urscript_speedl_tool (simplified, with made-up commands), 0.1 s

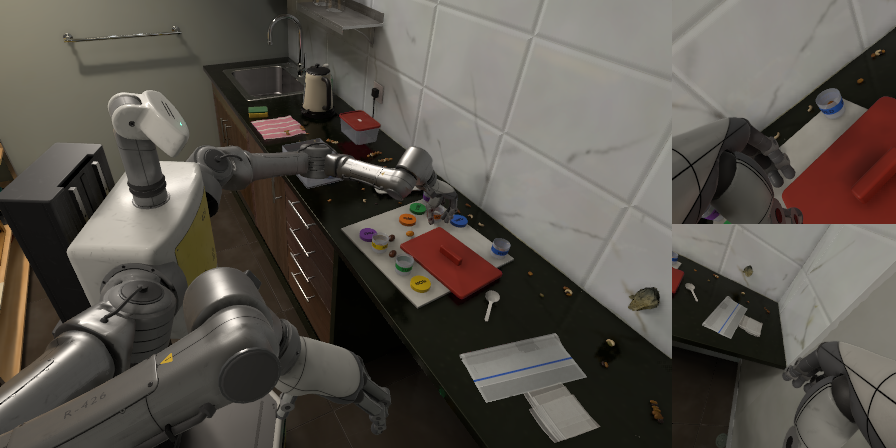R 12 539 297, 0 100 0, 100 0 0, 104, tips 9 -10 133, 25 112 135, 6 113 135, -11 113 131. L 341 762 1019, 2 100 0, -91 1 -41, 31, tips 15 -27 134, 26 -74 136, 7 -74 135, -11 -44 71. Base. Camera 855, 2 61 79, 100 -4 0

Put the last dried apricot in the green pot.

right: speedl(in_tool([0.004, -0.001, -0.002, 0.00, 0.00, 0.00]), a=5)
right: rq_move(0)
right: set_thumb([0.000, 0.000, 0.000])
right: set_index([0.000, 0.000, 0.000])
right: set_middle([0.000, 0.000, 0.000])
right: set_ring([0.000, 0.000, 0.000])
left: speedl(in_tool([-0.138, 0.155, 0.023, 0.01, 0.01, -0.08]), a=5)
left: rq_move(180)
left: set_thumb([0.000, 0.000, 0.000])
left: set_index([0.000, 0.000, 0.000])
left: set_middle([0.000, 0.000, 0.000])
left: set_ring([0.000, 0.000, 0.000])
set_base([0.000, 0.000, 0.00])
